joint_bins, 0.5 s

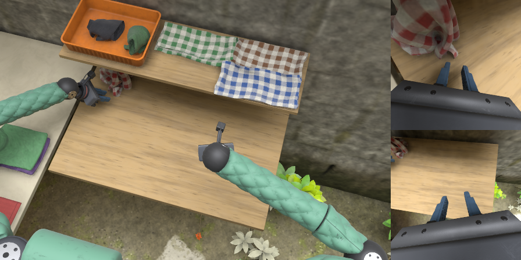R joints 96 62 -81 137 73 -82 56, 627 -207 331, 53 13 -84, 33 -94 6, 40. L joints 78 61 -94 97 89 -36 -11, 868 338 43, 46 -45 -77, -69 -72 1, 28. Torso joints 652. Base. Camera -19 -317 1705, 45 12 -89, 28 -96 1

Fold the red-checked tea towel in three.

128 128 128 128 128 128 128 92 115 119 144 101 195 109 22 57 129 128 128 128
